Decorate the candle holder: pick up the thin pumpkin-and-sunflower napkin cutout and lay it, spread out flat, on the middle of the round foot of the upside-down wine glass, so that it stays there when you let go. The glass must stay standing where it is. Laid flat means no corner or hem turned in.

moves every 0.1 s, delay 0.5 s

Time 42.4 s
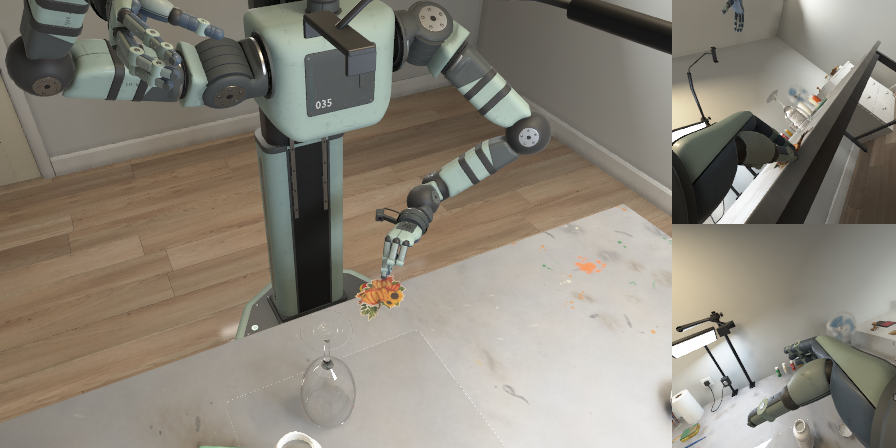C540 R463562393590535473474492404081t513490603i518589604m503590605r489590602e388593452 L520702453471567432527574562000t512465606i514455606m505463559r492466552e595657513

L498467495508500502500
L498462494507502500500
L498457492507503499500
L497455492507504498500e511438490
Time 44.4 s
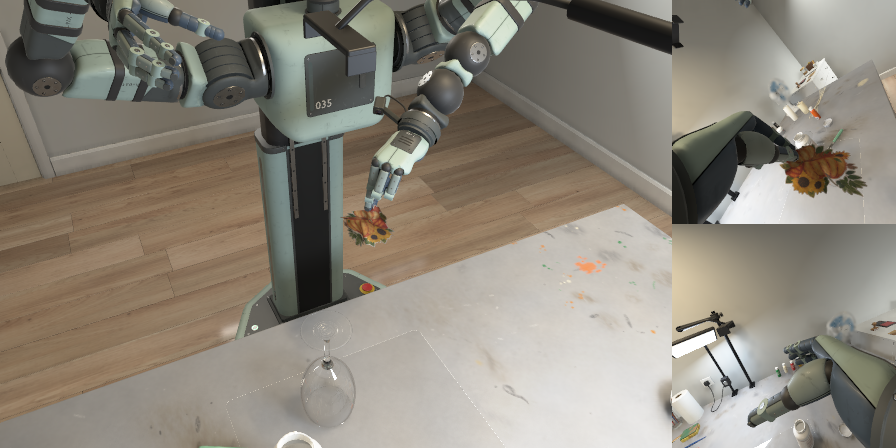C540 R463562393590535473474492404081t513490603i518589604m503590605r489590602e388593452 L510632418467590470538542583000t511464606i514455606m505463559r492466552e581569500

L498496495
L500498500
hold
hold
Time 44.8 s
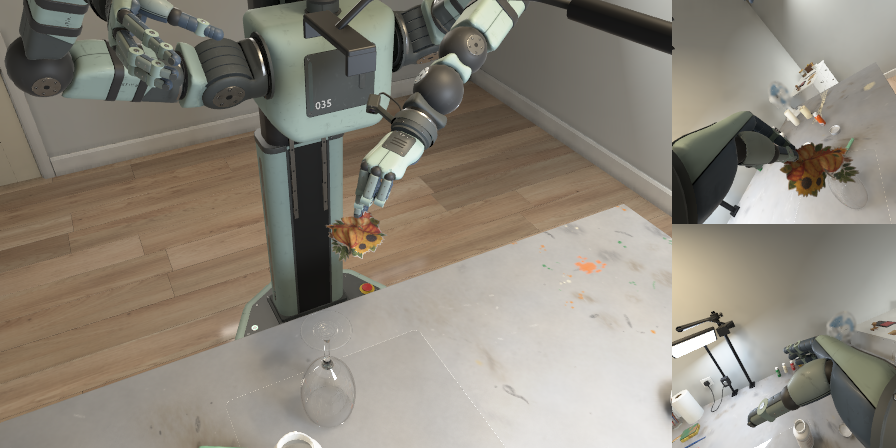C540 R462562393590535473474492404081t513490603i518589604m503590605r489590602e388593452 L506625405467590472540541582000t511464606i514455606m505463559r492466552e574569494

hold
hold
hold
hold
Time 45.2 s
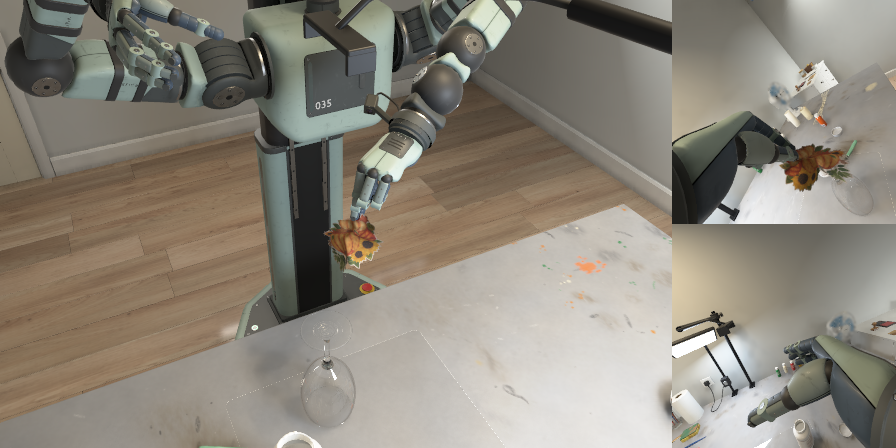C540 R462562393590535473474492404081t513490603i518589604m503590605r489590602e388593452 L505624403467590472540540582000t511464606i514455606m505463559r492466552e572569492

hold
hold
hold
hold
